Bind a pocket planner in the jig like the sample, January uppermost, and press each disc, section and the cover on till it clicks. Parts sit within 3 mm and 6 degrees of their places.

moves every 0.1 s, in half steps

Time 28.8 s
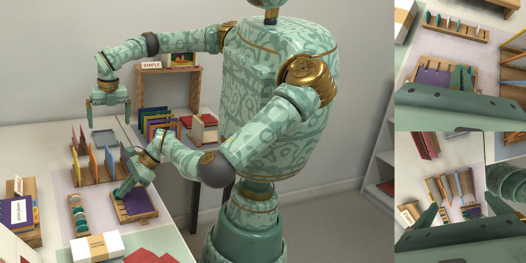C526 R438641534500600500592501540110e461588602 L453680488441576474461501592003e521621442

L496520498
L498508498
L502496500
L502494500e494492496
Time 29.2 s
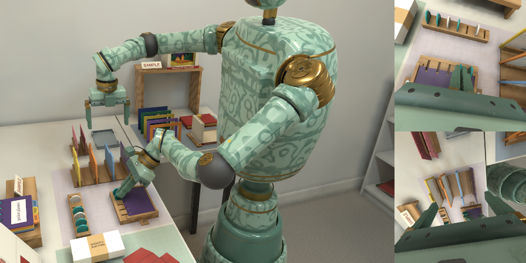C526 R437641533500600500592500540110e461588602 L453680488442577475461501592003e521621442

hold
L502496500
hold
L500498500
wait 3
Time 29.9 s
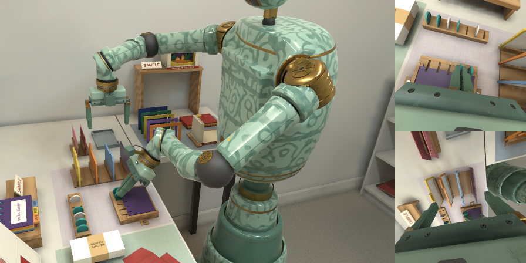C526 R437641533500600500592500540110e461588602 L453679488442577475461500592003e520620442

L500502500
L500504500500500500513
L502504500
hold
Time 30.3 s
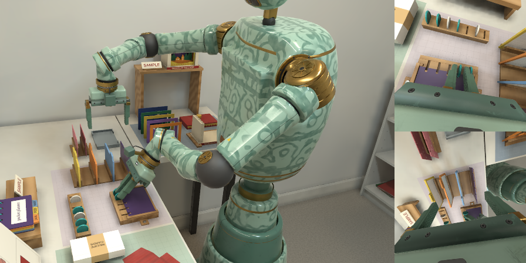C526 R437641533500600500592500540110e461588602 L453680488442577475461501592016e520620442

hold
L500498500
L498490500
L494478498
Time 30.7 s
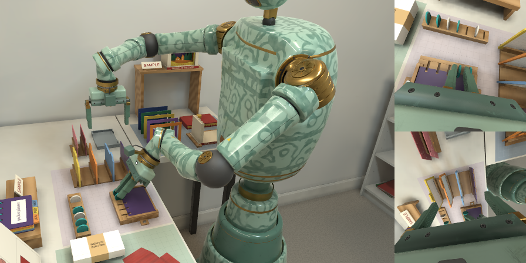C526 R437641533500600500592500540110e461588602 L453678488442577475461500592016e520620442

L481468489
L463464477
L443476462
L429492449
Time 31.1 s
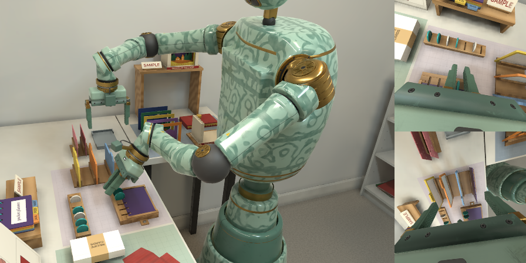C526 R437641533500600500592500540110e461588602 L443673482442577474460501592016e517615440

L422502442
L424506443500500502500
L441506456
L460504469
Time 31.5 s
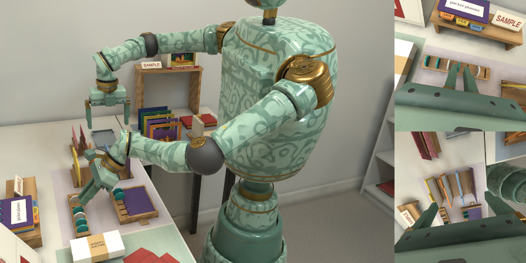C526 R437641533500600500592500540110e461588602 L428674471441577474460501592016e514611441

L479500484
hold
hold
hold
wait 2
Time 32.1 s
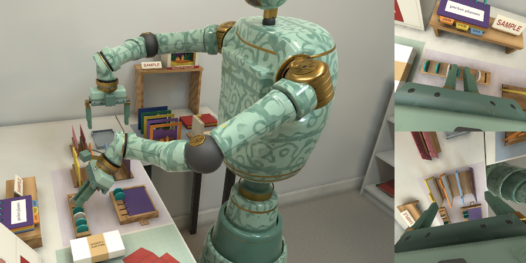C526 R437641533500600500592500540110e461588602 L426674469441577474460500592016e513610442

L502506500
L502512500
L500520500
L500526500
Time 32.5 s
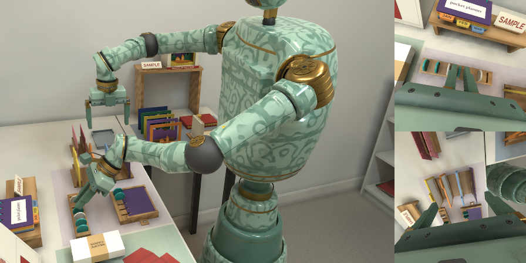C526 R437641533500600500592500540110e461588602 L426677469441577474460500592016e513611443

L502522500
L502514502
L502506500
hold
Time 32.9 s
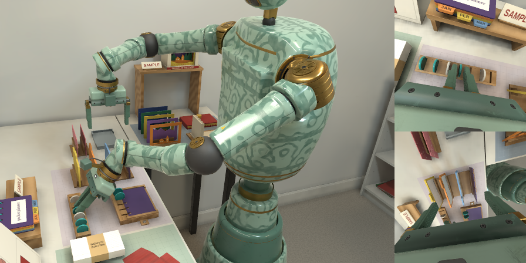C526 R437641533500600500592500540110e461588602 L426681469441577474460500592016e513613444

hold
L500500500500500500484
hold
hold
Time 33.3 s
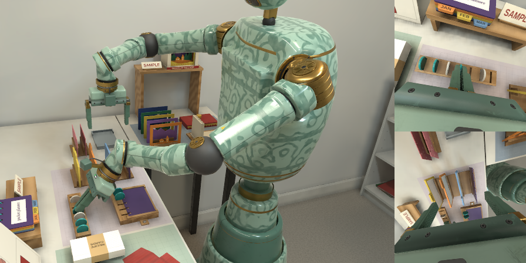C526 R437641533500600500592500540110e461588602 L426681469441577474461500592003e513613444

hold
L502496500
L502486500
L504474500
L518468507
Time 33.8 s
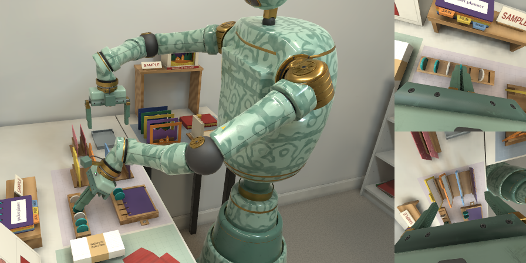C526 R437641533500600500592500540110e461588602 L427678469441577474460500592003e513612443

L537466517
L562476526
L584490536e524514476
L591500540e523520484
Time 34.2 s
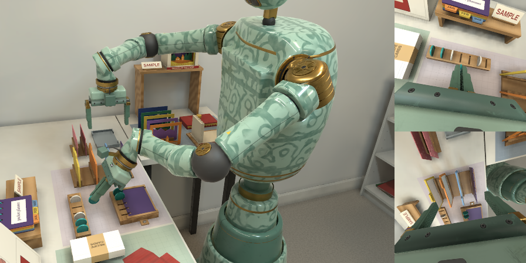C526 R437641533500600500592500540110e461588602 L439673475441577474461500592003e518613436

L587502540
L570510531
L547518521
L525518512
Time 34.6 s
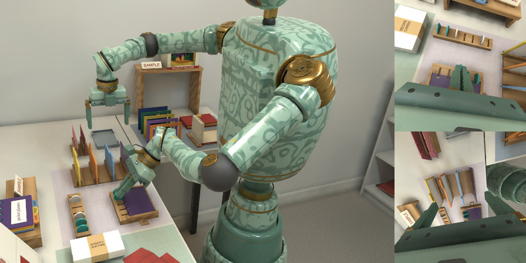C526 R437641533500600500592500540110e461588602 L455675482441577474461501592003e522618435

L510514505
L502506502500500498500
L500502500
hold
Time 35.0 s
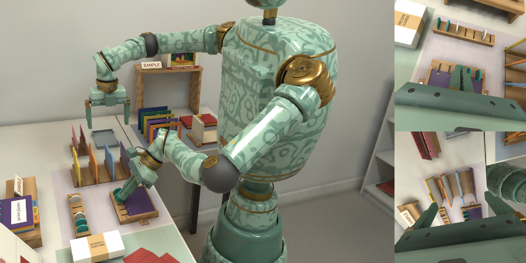C526 R437641533500600500592500540110e461588602 L456677482442577474460501592003e523619436

hold
hold
L502506500
L502512500
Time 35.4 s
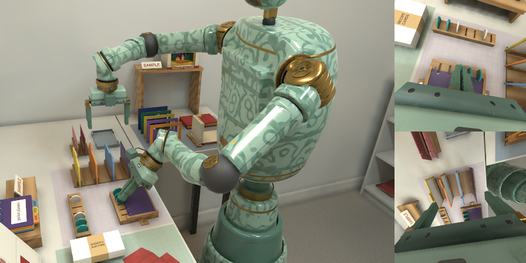C526 R437641533500600500592500540110e461588602 L456678482442577474460501592003e523619436

L502510498
L502504496
L500502502
L500504506
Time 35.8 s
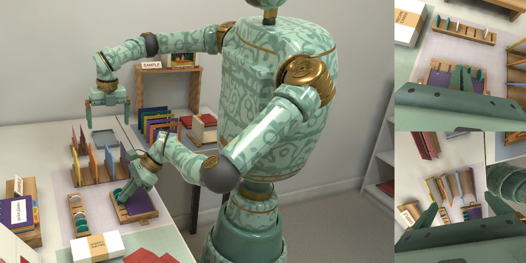C526 R437641533500600500592500540110e461588602 L456679482442577474460501592003e523619436

L500506504
L500506500
L498512498
L496520496
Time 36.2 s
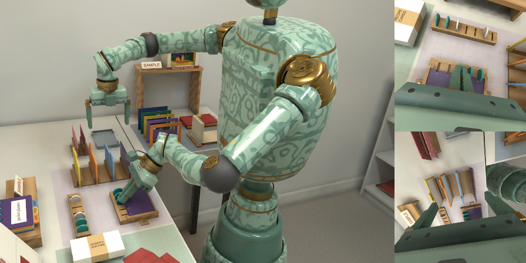C526 R438641534500600500592500540110e461588602 L455680482441577474461501592003e523620437

L496522496
L496520496
L500508498
L502494498
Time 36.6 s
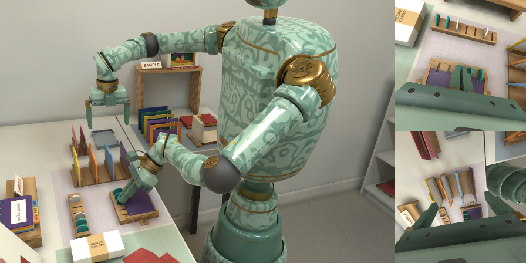C526 R437641533500600500592500540110e461588602 L455680482442577474461501592003e523620437

L502492498
L502492500
hold
hold
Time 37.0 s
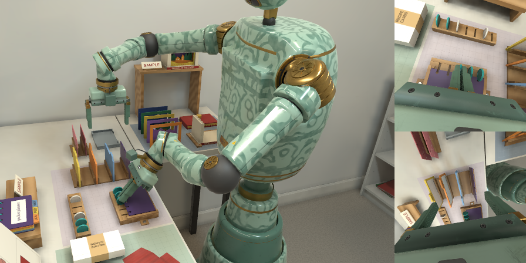C526 R437641533500600500592500540110e461588602 L456679482442577474460501592003e523620436

hold
hold
hold
L500504500
L500506500500500500513
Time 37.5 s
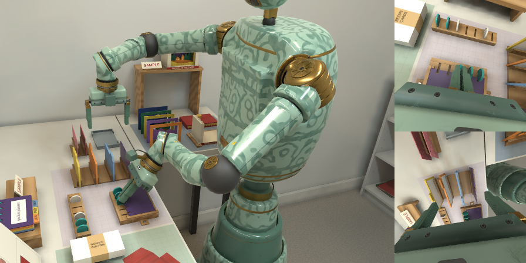C526 R437641533500600500592500540110e461588602 L455679482442577474461501592005e523620436

L502504500
hold
hold
L500498500
L498490500
